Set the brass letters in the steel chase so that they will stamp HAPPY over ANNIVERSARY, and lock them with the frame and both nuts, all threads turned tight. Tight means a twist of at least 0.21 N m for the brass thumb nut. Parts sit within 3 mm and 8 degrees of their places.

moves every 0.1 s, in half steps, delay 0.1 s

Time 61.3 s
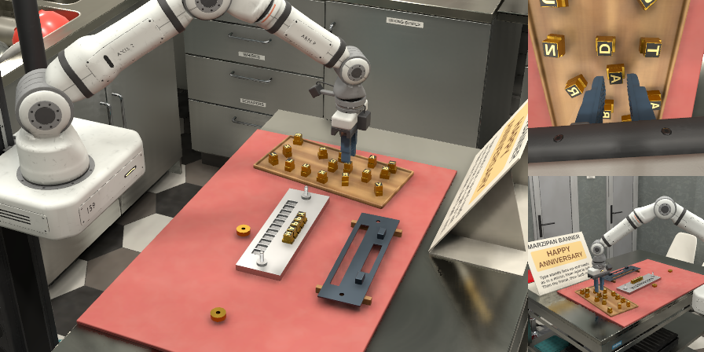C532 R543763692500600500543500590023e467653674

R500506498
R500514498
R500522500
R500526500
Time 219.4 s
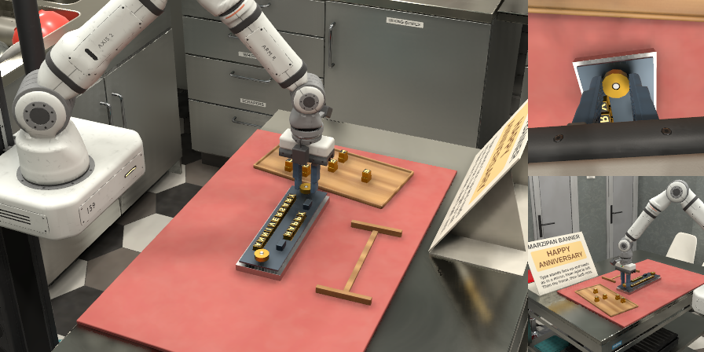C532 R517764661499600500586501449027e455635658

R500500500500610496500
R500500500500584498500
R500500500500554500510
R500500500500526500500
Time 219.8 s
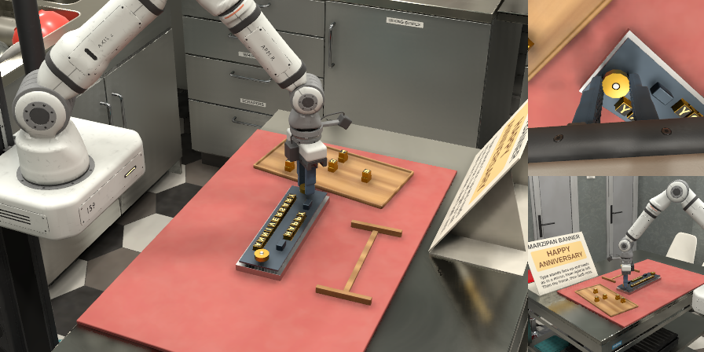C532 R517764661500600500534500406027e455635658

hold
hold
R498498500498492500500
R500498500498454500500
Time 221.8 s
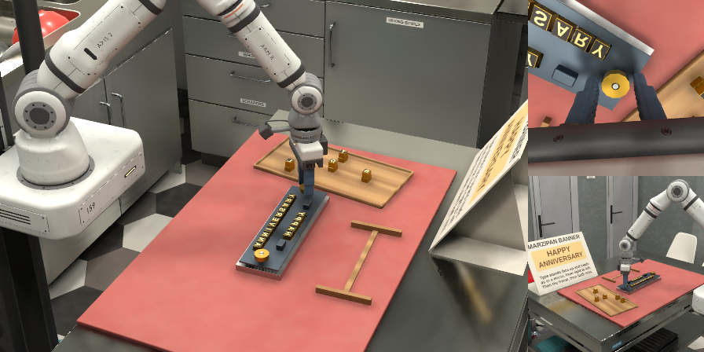C532 R517763661500600500468500595037e455635658

R500500500500382500500
R500500500500382500500
R500498500500384500500
R500500500498384500500
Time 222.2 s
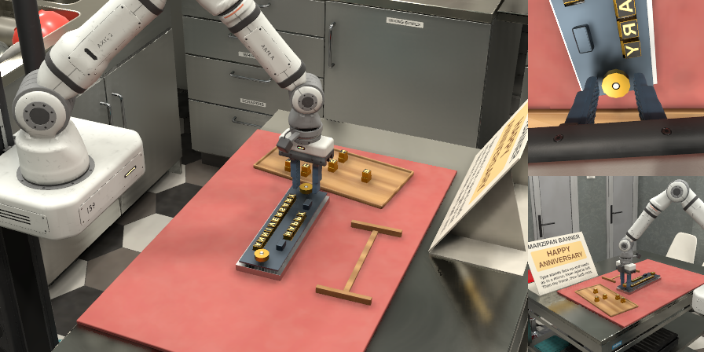C532 R517763661500600500407500538037e455635658

R500500500498382500500
R498500500500382502500
R500498500500382502500
R500498500500382500500
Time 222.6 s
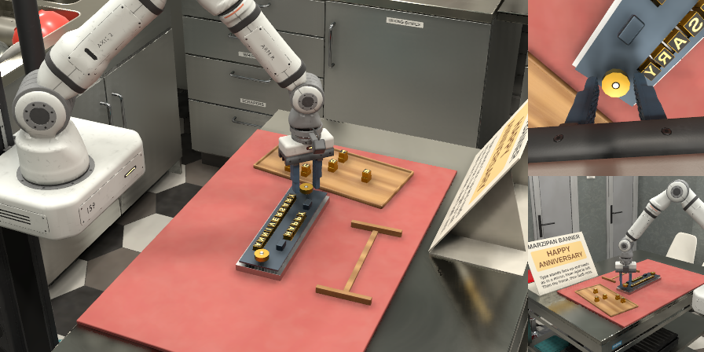C532 R517763661500600500410500456037e455635658

R500500500500390500500
R498500500500430500500
R500500500500472500500
hold
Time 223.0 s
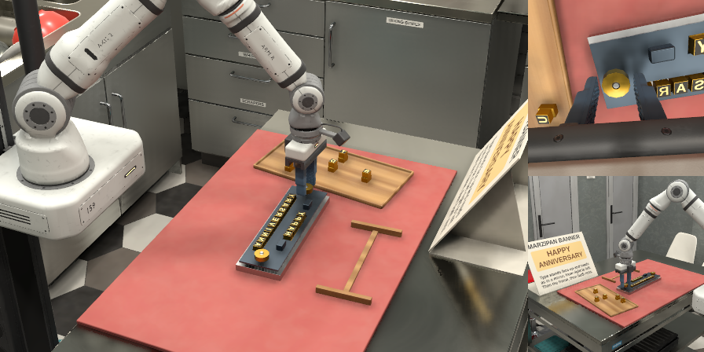C532 R517763661500600500454500411037e455635658

hold
R500500500500506500500
R500500500500508500486
R500500500500506500500
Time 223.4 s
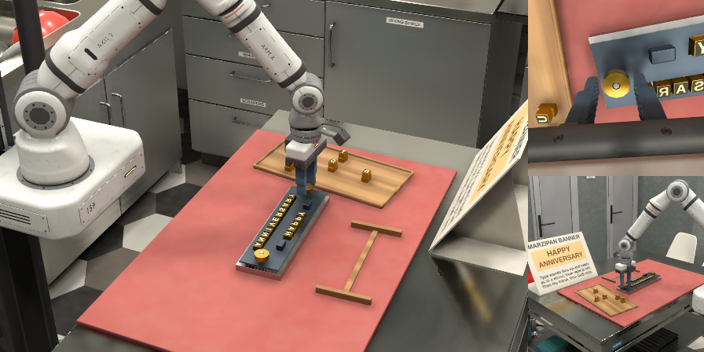C532 R517763661500600500452500412037e455635658

hold
hold
R500498500
R500498500500500500493
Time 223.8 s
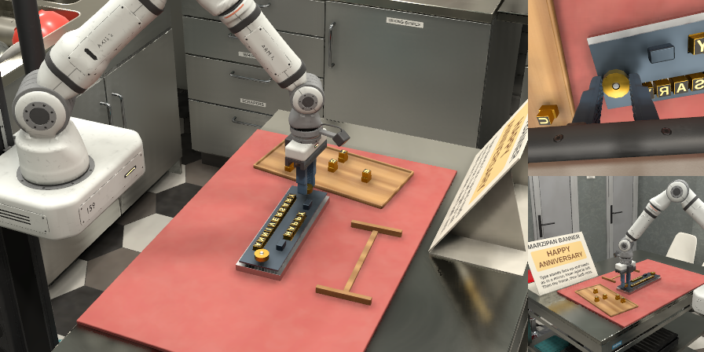C532 R517763661500600500451500413027e455635658

R500498500500508500500
R500498500500546500500
R500498500500588500500
R500498500500608498500
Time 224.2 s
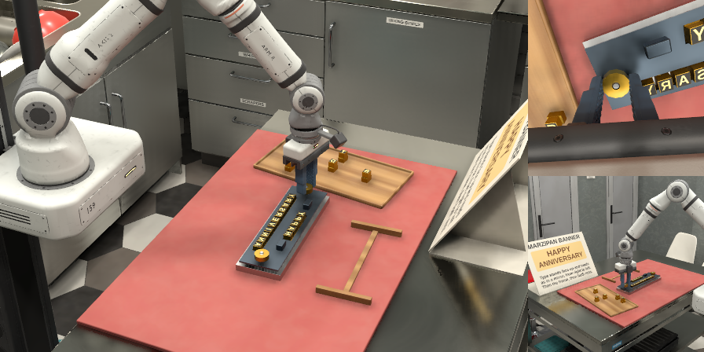C532 R517763661500600500426500433027e455635658

R500498500500612498500
R500498500500614500500
R500498500500614498500
R500498500500614498500
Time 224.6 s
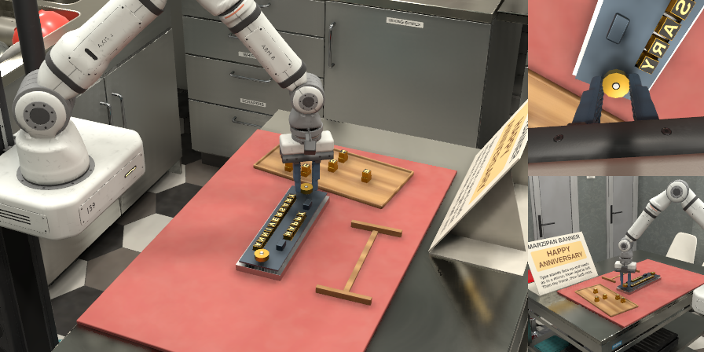C532 R517764661500600500400500497027e455635658

R500498500500614498500
R500500500500614498500
R500500500500614498500
R500500500500614498500
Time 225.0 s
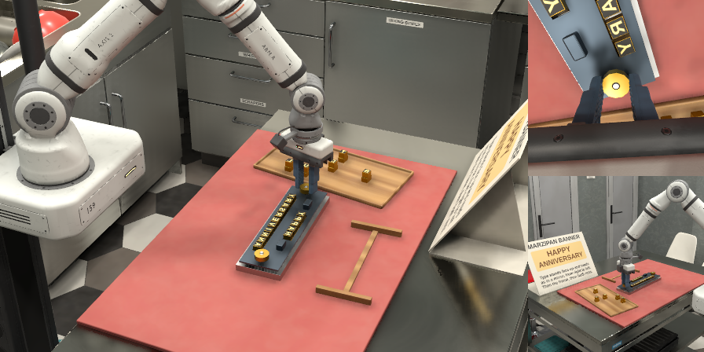C532 R517764661499600500430500571027e455635658

R500500500500614498500
R500500500500614498500
R500500500500614498500
R500500500500614498500
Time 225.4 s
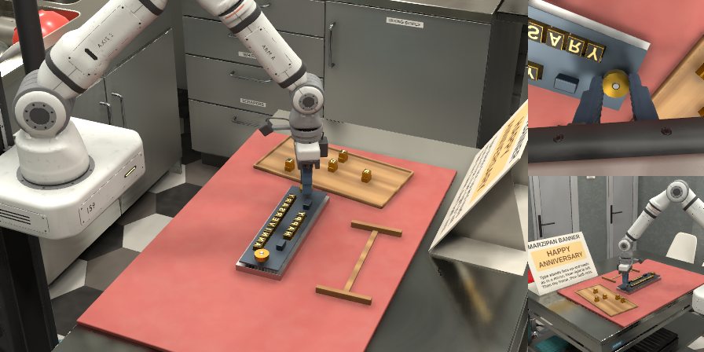C532 R517764661499600500505500600027e455635658

R500500500500616498500
R500500500500616498500
R500500500500614498500
R500500500500614498500
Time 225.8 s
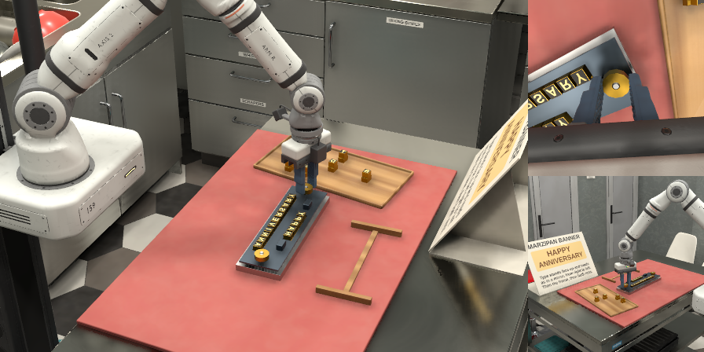C532 R517764661499600500577501564027e455635658

R500500500500614498500
R500500500500614498500
R500500500500614498500
R500500500500614498500
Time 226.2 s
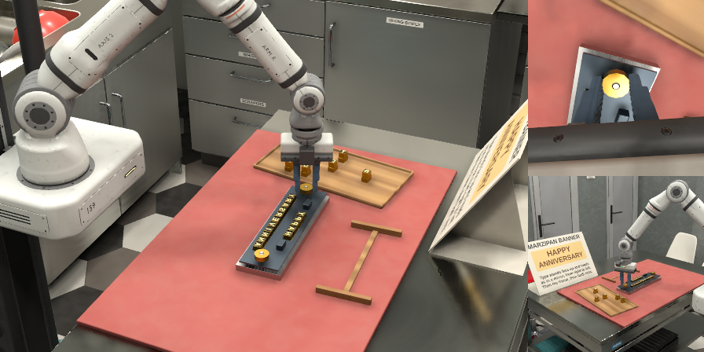C532 R517764661499600500599501487027e455635658

R500500500500614496500
R500500500500614496500
R500500500500610498500
R500500500500584500500
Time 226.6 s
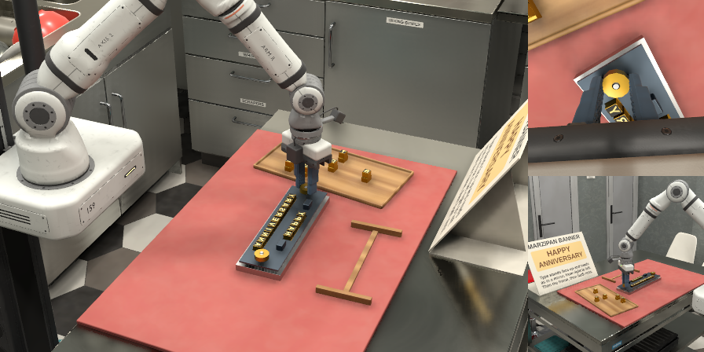C532 R517764661500600500558500418027e455635658

R500500500500554500510
R500500500500526500500
hold
hold
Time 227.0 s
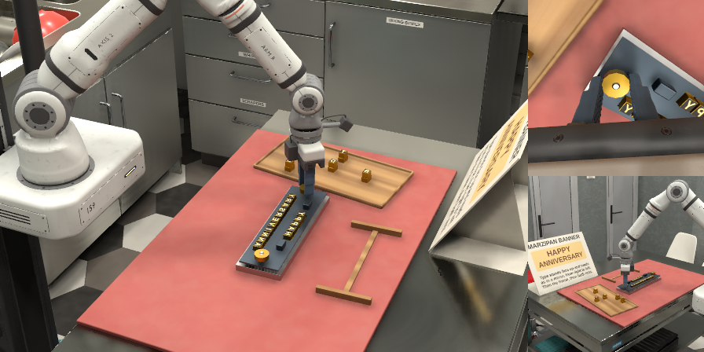C532 R517764661500600500527500404032e455635658

R498498500500492500500
R498498500498452500500
R500498500498410500500
R500498500500386500500
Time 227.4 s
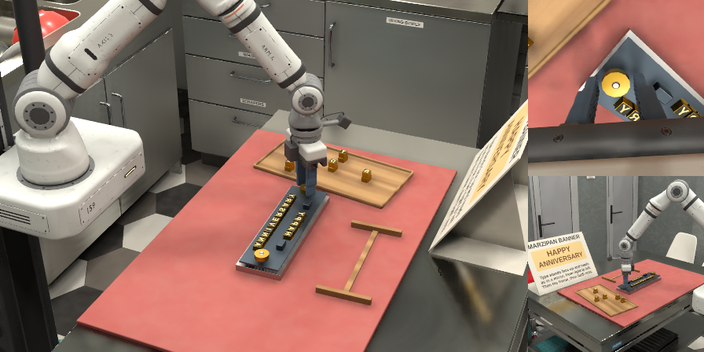C532 R517764661500600500548500412037e455635658

R500498500500382500500
R500500500500382500500
R500500500500382502500
R500500500500382502500
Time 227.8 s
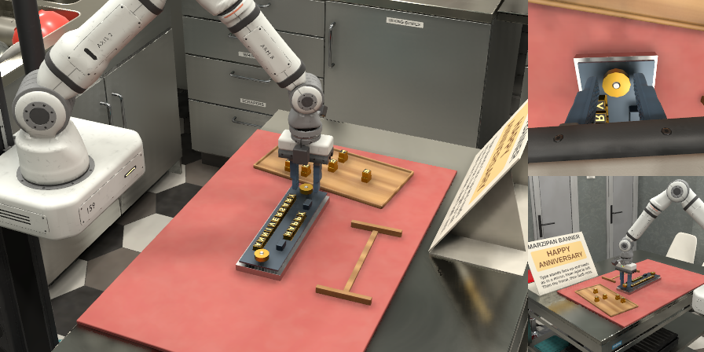C532 R517763661500600500599500488037e455635658

R500500500500384500500
R498500500500384500500
R500498500498382500500
R500498500498382500500
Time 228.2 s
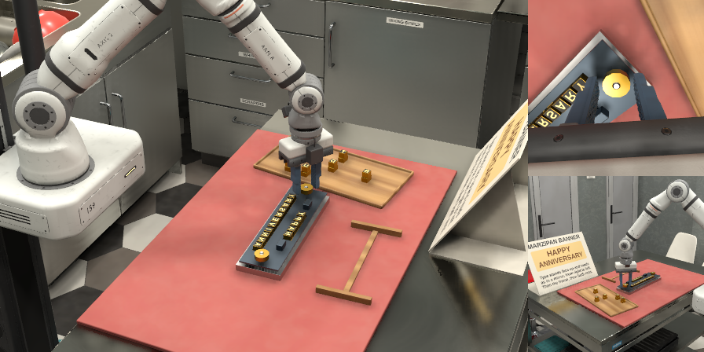C532 R517764661500600500581500558037e455635658

R500500500500382502500
R500500500500382502500
R500500500500382500500
R498500500500382500500
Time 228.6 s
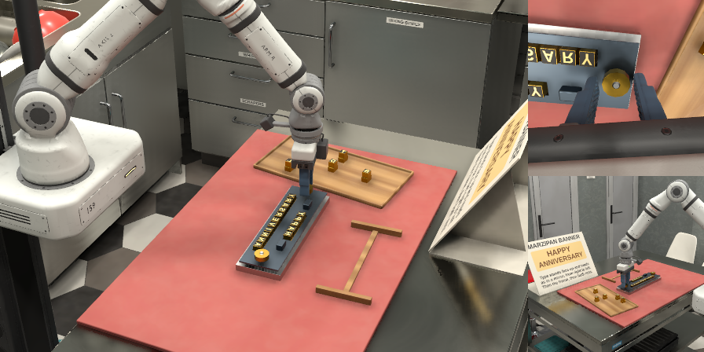C532 R517763661500600500510500600037e455635658

R498500500498382500500
R500500500498382500500
R500498502498382500500
R500498500500384502500
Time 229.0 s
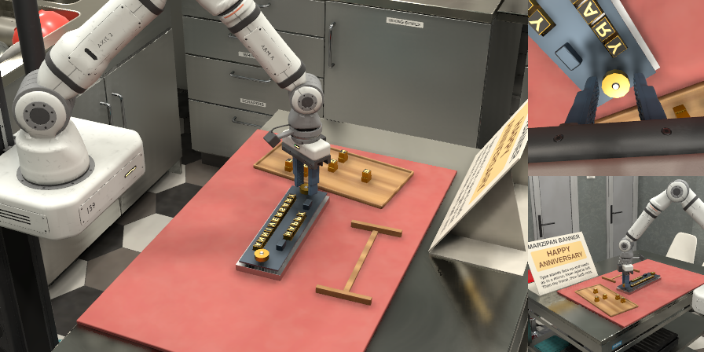C532 R517764661500600500431500573037e455635658

R500500500500384502500
R500500500500382500500
R500500500500382500500
R500498500498382500500
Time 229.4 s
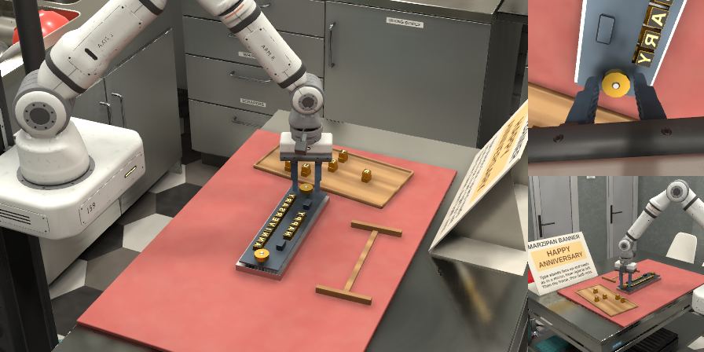C532 R517763661500600500400500497037e455635658

R500500500498382500500
R500500500500382500500
R498500500500390500500
R500500500500430500500
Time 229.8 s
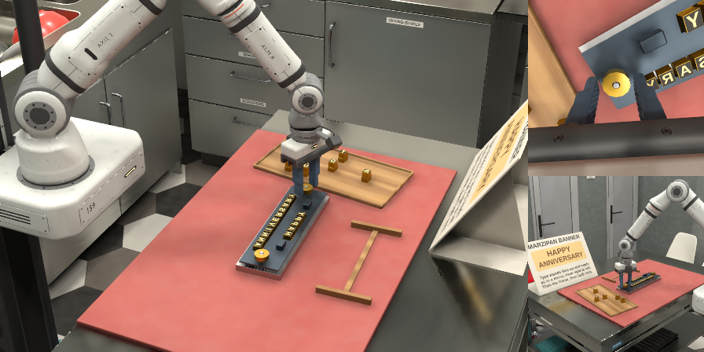C532 R517763661500600500436500423037e455635658

R500500500500472500500
hold
hold
R500498500500506500500
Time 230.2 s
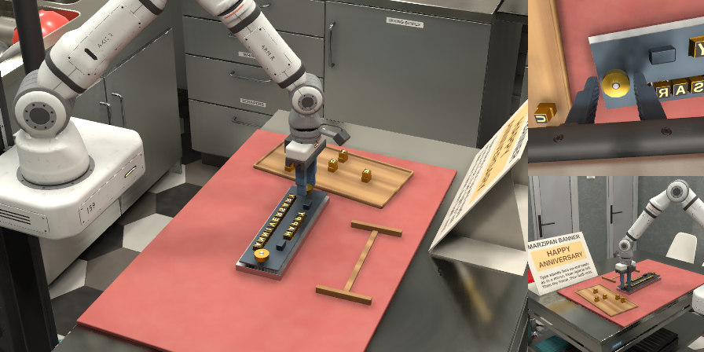C532 R517764661500600500454500411037e455635658

R500498500500508500486
R500500500500506500500
hold
hold
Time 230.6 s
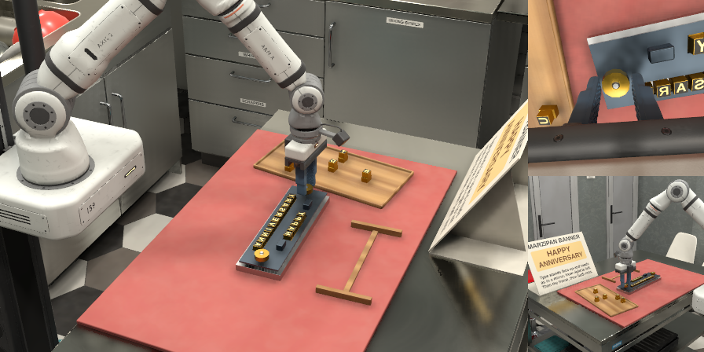C532 R517764661500600500451500413028e455635658

R498498500500500500493
hold
R498498500500508500500
R498500500500546500500
R498500500500588500500
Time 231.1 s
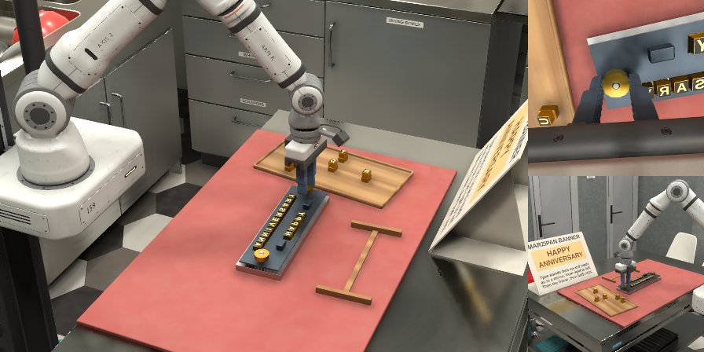C532 R517764661500600500449500414027e455635658

R498500500500608500500
R498500500500612500500
R498500500500614500500
R500500500500614498500
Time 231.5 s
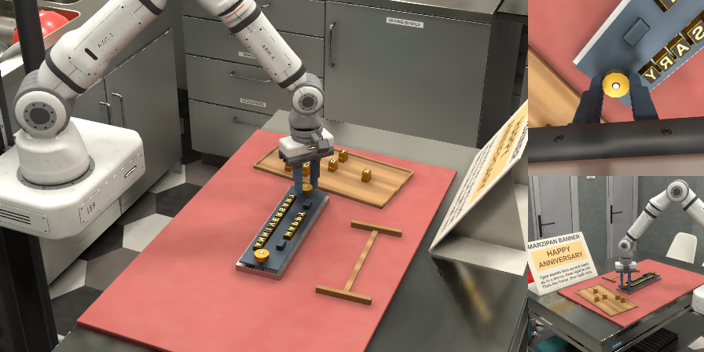C532 R517764661500600500406500467027e455635658

R500500500500614498500
R500500500500614498500
R500500500500614498500
R500500500500614498500
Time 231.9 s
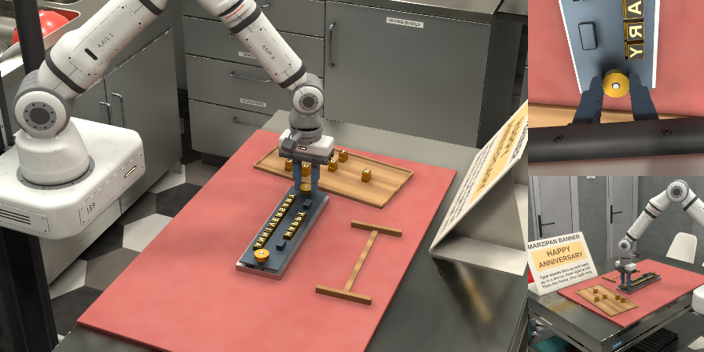C532 R517764661499600500412500547027e455635658

R500500500500614498500
R500500500500614498500
R500500500500614498500
R500500500500616498500
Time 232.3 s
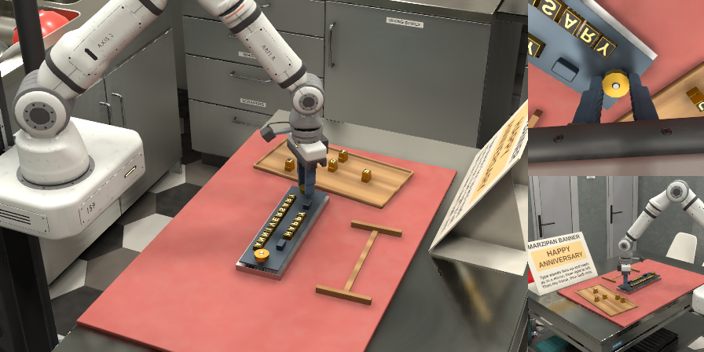C532 R517764661499600500485500599027e455635658

R500500500500616498500
R500500500500614498500
R500500500500614498500
R500500500500614498500
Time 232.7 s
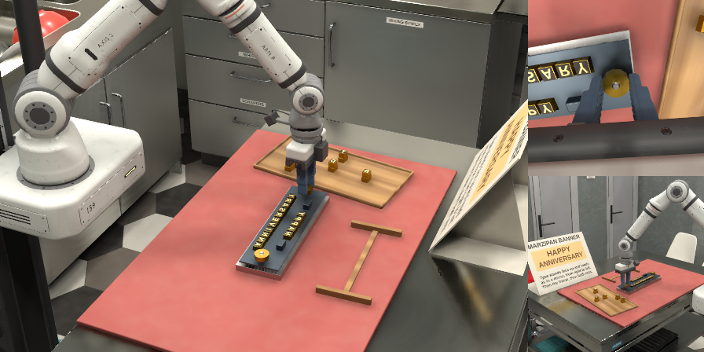C532 R517764661500600500554500584027e455635658

R500500500500614498500
R500500500500614498500
R500500500500614498500
R500500500500614498500
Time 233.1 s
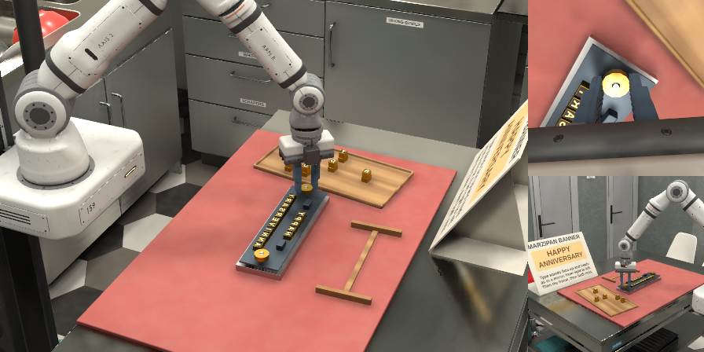C532 R517764661499600500598501517027e455635658

R500500500500614498500
R500500500500614496500
R500500500500614496500
R500500500500610498500
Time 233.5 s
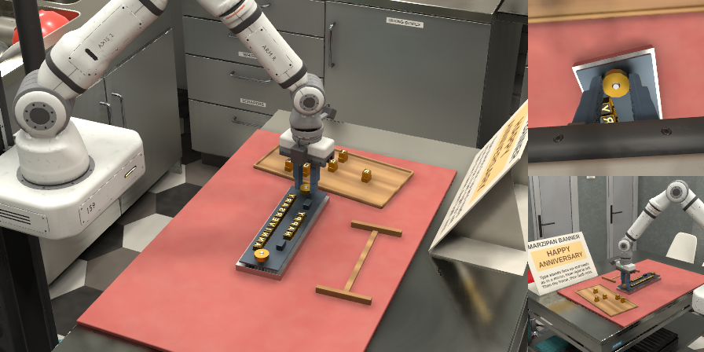C532 R517764661499600500580501440027e456635658

R498500500500584498500
R498500500500554500510
R498500500500526500500
hold
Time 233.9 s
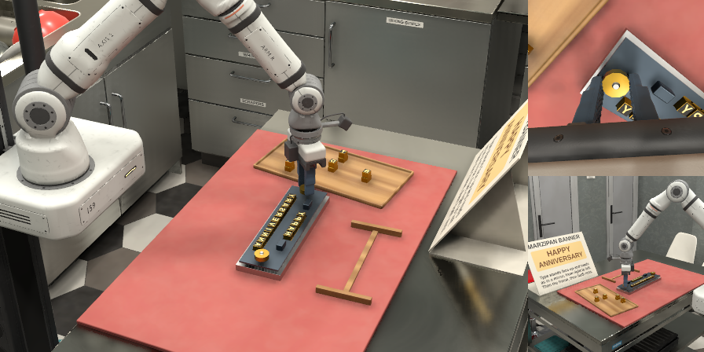C532 R517764661500600500530500405030e455635658

R500498500
R502498500500492500500
R500498500500452500500
R500498500498408500500
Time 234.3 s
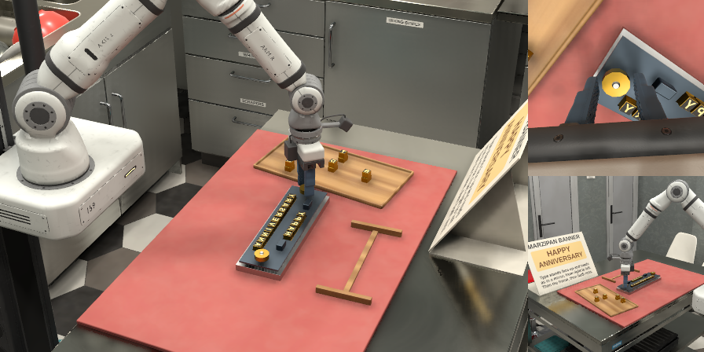C532 R517764661500600500532500405037e455635658

R500498500498386500500
R500500500500380500500
R500500500500380502500
R500500500500380502500
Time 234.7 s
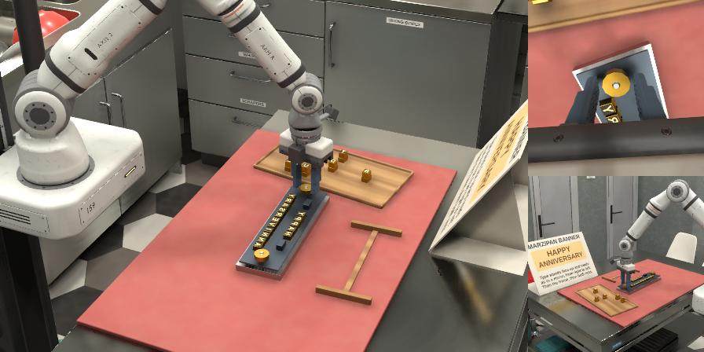C532 R517764661500600500586500449037e455635658

R500500500500380500500
R498500500500382500500
R498498500498382500500
R500498500498380502500
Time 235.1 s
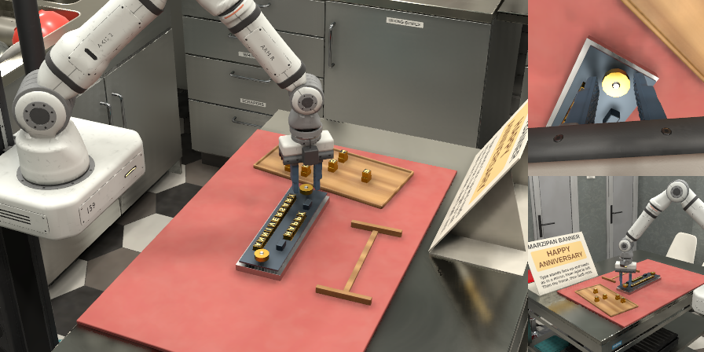C532 R517764661500600500595500532037e455635658

R500500500500380502500
R500500500500380502500
R500500500500380500500
R500500500500380500500
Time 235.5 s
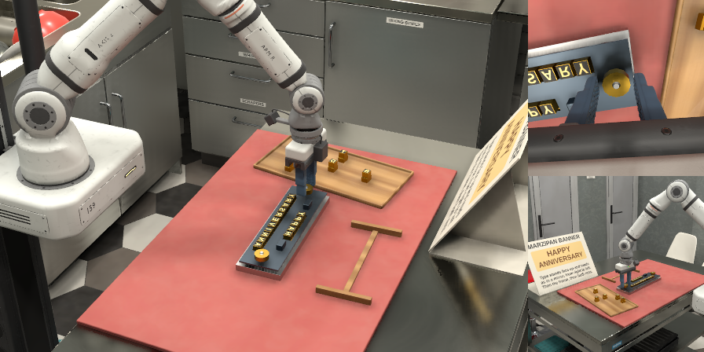C532 R517764661500600500537500593037e455635658

R500500500500382500500
R500500500498382500500
R500498500498380500500
R498498500498380502500
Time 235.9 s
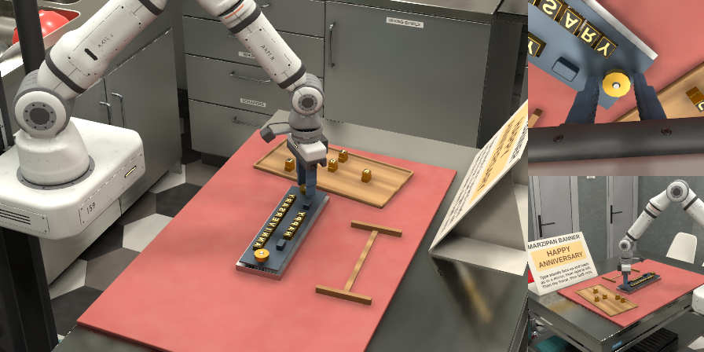C532 R517764661500600500454500589037e455635658

R500500500500380502500
R500500500500380500500
R500500500500382500500
R498498500500390500500
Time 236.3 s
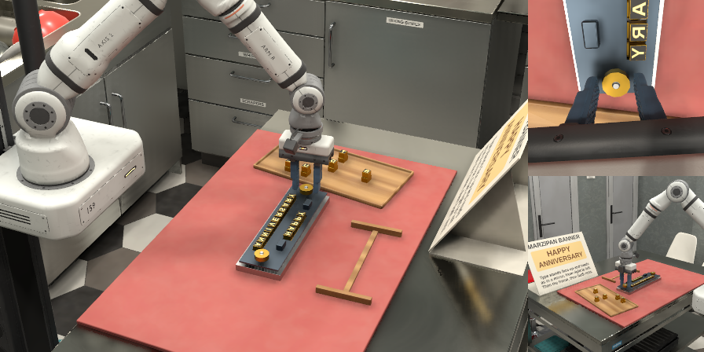C532 R517764661500600500403500522037e455635658

R500500500500428500500
hold
hold
R500500500500500500500
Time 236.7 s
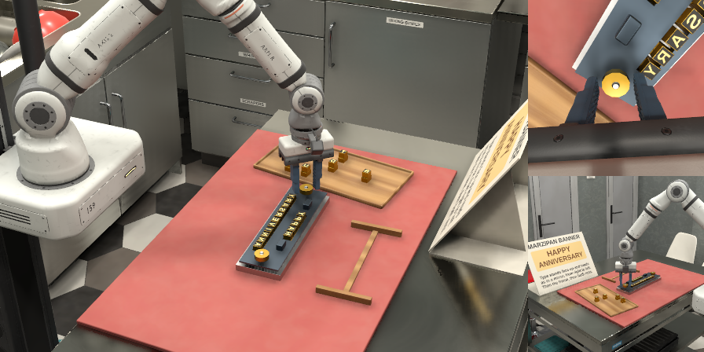C532 R517764661500600500405500470037e455635658

hold
hold
R500500500500504500500
R500500500500508500480
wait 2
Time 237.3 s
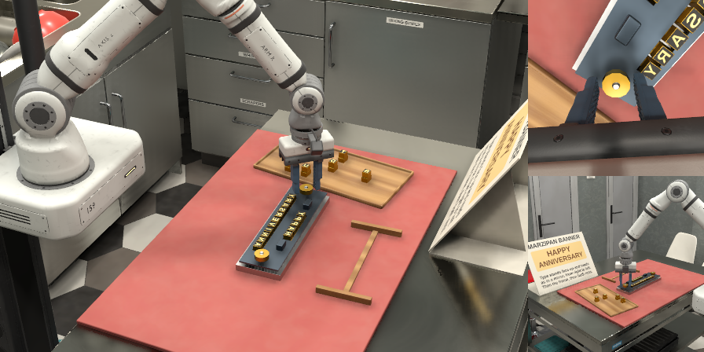C532 R517764661500600500404500472036e455635658

hold
R500500500500508500500
R500500500500546500500
R500500500500586500500
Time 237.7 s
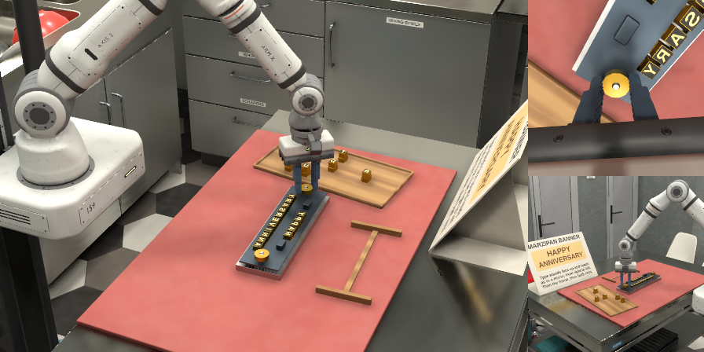C532 R517764661500600500402500478027e455635658

R500500500500608500500
R500500500500612500500
R500500500500612498500
R500500500500612498500
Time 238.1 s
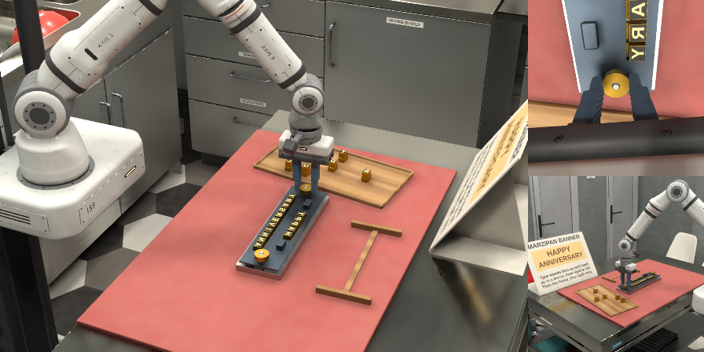C532 R517764661500600500410500543027e455635658

R500500500500612498500
R500500500500612498500
R500500500500612498500
R500500500500612498500
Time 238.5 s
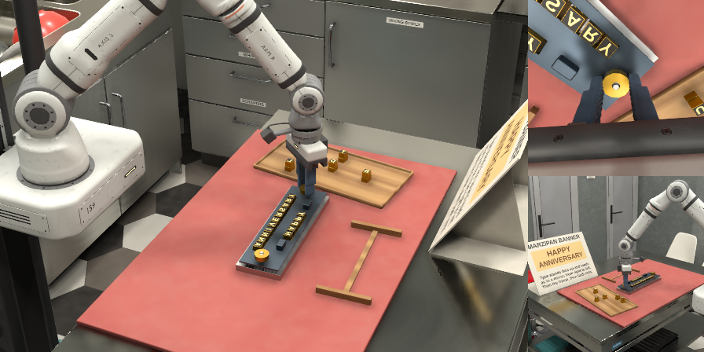C532 R517764661500600500469500595027e455635658

R500500500500612498500
R500500500500612498500
R500500500500614498500
R500500500500608498500
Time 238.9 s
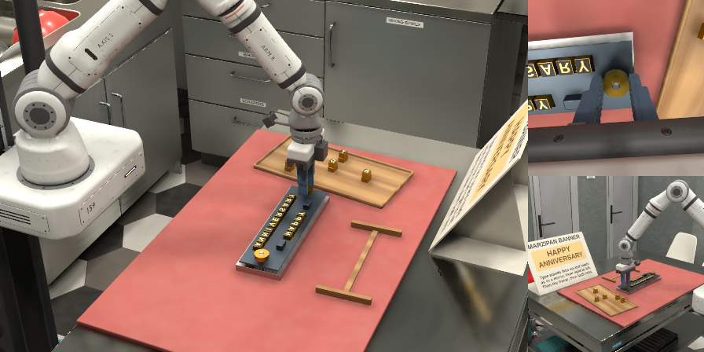C532 R517764661500600500556500583027e455635658

R500500498500576500500
R500500498500540500500
R500500498500522500500
R500500498500518500500
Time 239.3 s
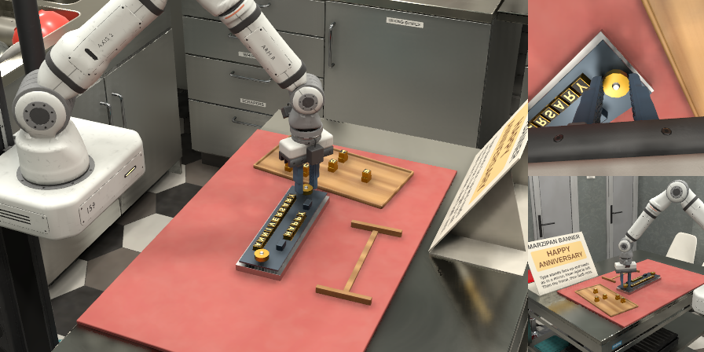C532 R517764661500600500587501549027e455635658

R500500498500514498500
R500500500500494500500
hold
hold
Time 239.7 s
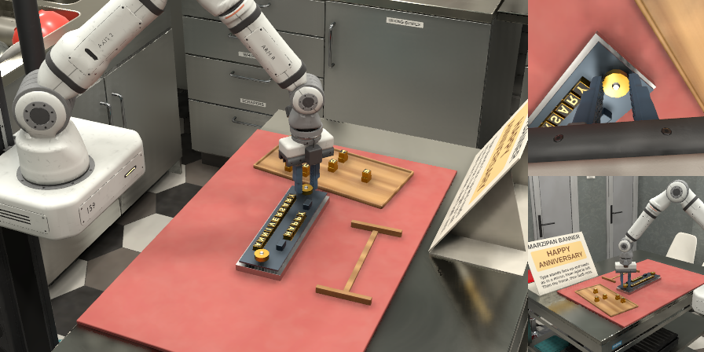C532 R517764661500600500590500543027e455635658

hold
hold
R500500500500514500500
R500500500502530500500
R500500500502532498500
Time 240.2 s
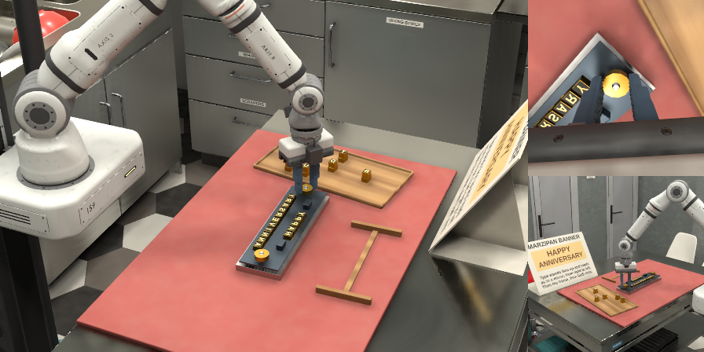C532 R517764661500600500592500540027e455635658

R500500500500526498500
R500500500500518500500
hold
hold
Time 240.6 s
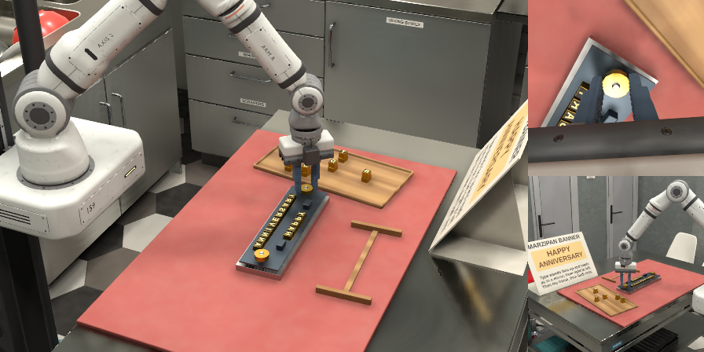C532 R517764661500600500597500526027e455635658

R500500500500502500510
R500500500500502500506
hold
hold
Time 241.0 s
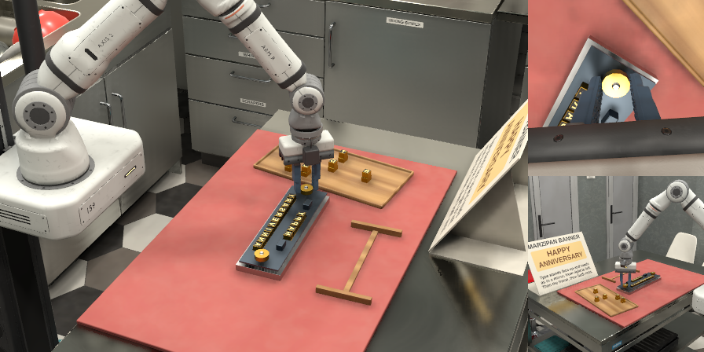C532 R517764661500600500597500525034e455635658

R500498500
R500488500
R500476500
R498456500
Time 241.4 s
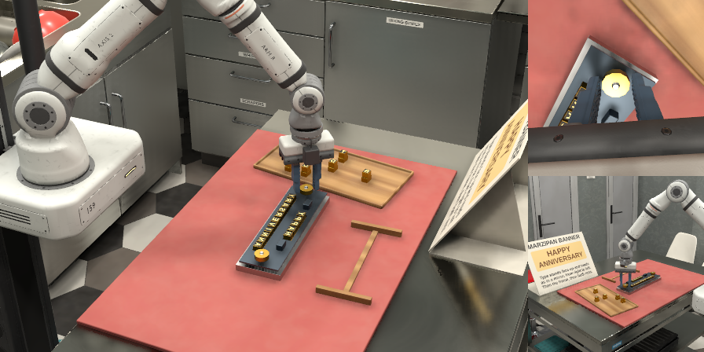C532 R517763661500600500597500524033e455635658

R500440502500504500540
R503426512500518500540
R509418523500534500540
R512414531500550500540
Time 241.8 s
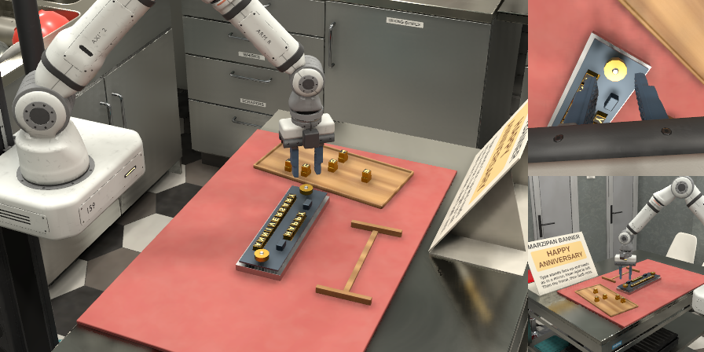C532 R517752662500600500598500519044e449629659

R516414537500560500540
R516422539500560500538
R514434535500554500500
R509450523500538500500
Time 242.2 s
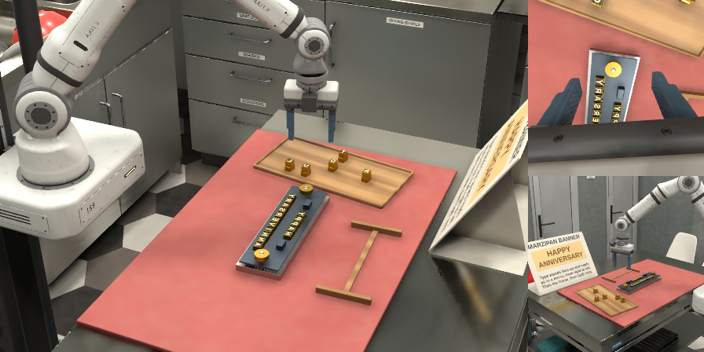C532 R520734669500600500598500480080e443624661

R505466512500520500500
R502484504500508500500
hold
hold
